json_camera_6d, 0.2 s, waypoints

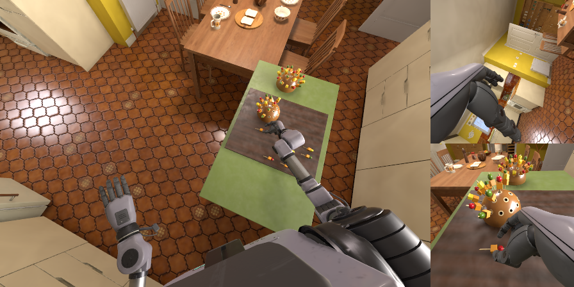R 304 -89 860, -54 6 84, 57 -71 42, 15, tips 15 26 124, 22 68 125, 5 43 74, -11 40 66, -27 38 60. L -355 186 549, -63 -27 73, -1 94 34, 96, tips 15 12 123, 26 -105 124, 5 -106 125, -16 -106 122, -40 -102 103. Base. Camera 840, 0 -31 -95
{"right": {"position": [0.304, -0.089, 0.860], "rotation": [-0.618, -0.706, -0.347, 0.570, -0.705, 0.422], "gripper": 0.015, "thumb": [0.015, 0.026, 0.124], "index": [0.022, 0.068, 0.125], "middle": [0.005, 0.043, 0.074], "ring": [-0.011, 0.040, 0.066], "little": [-0.027, 0.038, 0.060]}, "left": {"position": [-0.355, 0.186, 0.549], "rotation": [0.776, -0.209, 0.595, -0.009, 0.940, 0.342], "gripper": 0.096, "thumb": [0.015, 0.012, 0.123], "index": [0.026, -0.105, 0.124], "middle": [0.005, -0.106, 0.125], "ring": [-0.016, -0.106, 0.122], "little": [-0.040, -0.102, 0.103]}, "base": [0.000, 0.000, 0.000]}

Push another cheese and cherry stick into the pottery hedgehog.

{"right": {"position": [0.304, -0.089, 0.860], "rotation": [-0.616, -0.708, -0.345, 0.575, -0.703, 0.419], "gripper": 0.015, "thumb": [0.015, 0.026, 0.124], "index": [0.022, 0.068, 0.125], "middle": [0.005, 0.043, 0.074], "ring": [-0.011, 0.040, 0.066], "little": [-0.027, 0.038, 0.059]}, "left": {"position": [-0.355, 0.186, 0.549], "rotation": [0.776, -0.209, 0.595, -0.009, 0.940, 0.342], "gripper": 0.096, "thumb": [0.015, 0.012, 0.123], "index": [0.026, -0.105, 0.124], "middle": [0.005, -0.106, 0.125], "ring": [-0.016, -0.106, 0.122], "little": [-0.040, -0.102, 0.103]}, "base": [0.000, 0.000, 0.000]}
